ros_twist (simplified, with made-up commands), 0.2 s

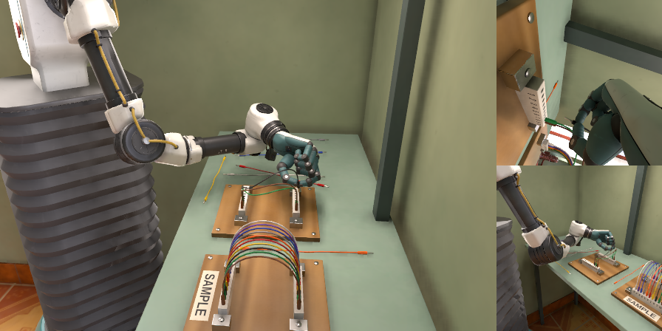R 314 -561 76, -62 -68 -40, 72 -69 5, 0, tips 18 36 106, 19 50 108, 7 45 63, -10 43 56, -22 42 51. Base. Camera -227 -1154 513, 51 74 -44, 82 -57 -1

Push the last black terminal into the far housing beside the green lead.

twist: {linear: {x: -0.017, y: -0.007, z: -0.035}, angular: {x: -0.13, y: 0.29, z: 0.20}}
gripper: {position: 0.000}
thumb: {thumb_x: 0.000, thumb_y: 0.000, thumb_z: 0.000}
index: {index_x: 0.000, index_y: 0.000, index_z: 0.000}
middle: {middle_x: 0.000, middle_y: 0.000, middle_z: 0.000}
ring: {ring_x: 0.000, ring_y: 0.000, ring_z: 0.000}
little: {little_x: 0.000, little_y: 0.000, little_z: 0.000}
cmd_vel: {linear: {x: 0.000, y: 0.000}, angular: {z: 0.00}}
